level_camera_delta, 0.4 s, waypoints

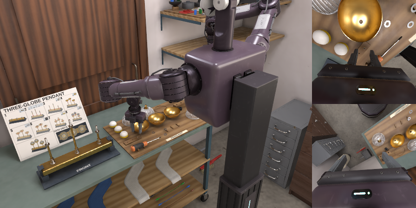R 320 569 1466, 6 100 -4, -99 6 -13, 110. L -149 864 1227, 0 100 0, 93 0 -37, 36. Base. Camera 933, -2 49 87, 100 4 0

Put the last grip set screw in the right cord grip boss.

R500500500 L500533500500500500486 B500500500
